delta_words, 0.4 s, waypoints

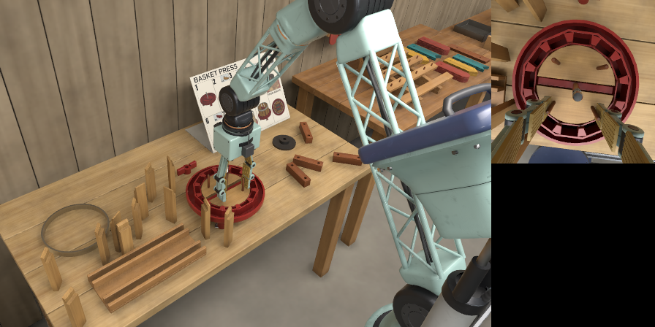R 22 988 1048, 0 100 0, 76 0 65, 87. Base. Camera 1096, 4 64 76, 100 -6 0

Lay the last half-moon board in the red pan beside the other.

R left 1 away 1 open 19
